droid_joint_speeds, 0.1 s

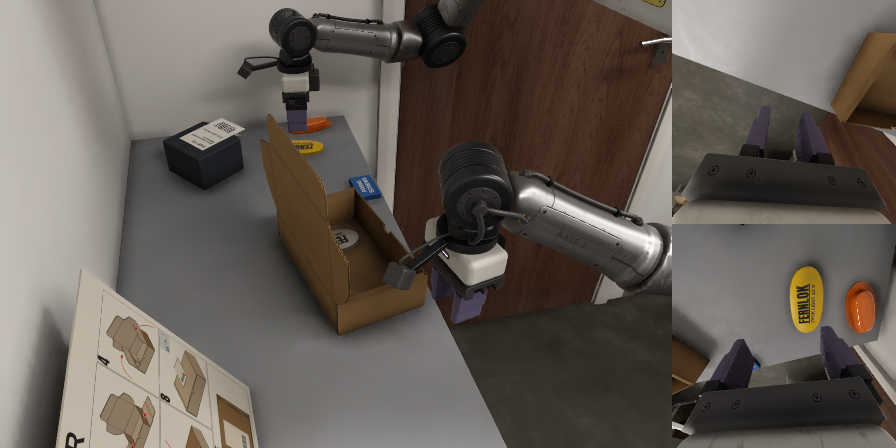R joints 12 25 -3 96 26 -106 22, 461 -369 109, 0 0 -100, -28 -96 0, 82. L joints 13 20 -16 110 25 -115 28, 435 249 152, 0 1 -100, 9 -100 -1, 34. Torso joints 591. Base. Camera 743 689 686, -25 -74 -62, -94 33 -1

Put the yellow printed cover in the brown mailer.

[-0.09, 0.07, 0.16, -0.29, 0.02, 0.28, -0.07, 0.12, -0.01, 0.00, 0.00, 0.01, 0.00, 0.00, 0.00, 0.64, 0.000, 0.000, 0.000, 0.00]
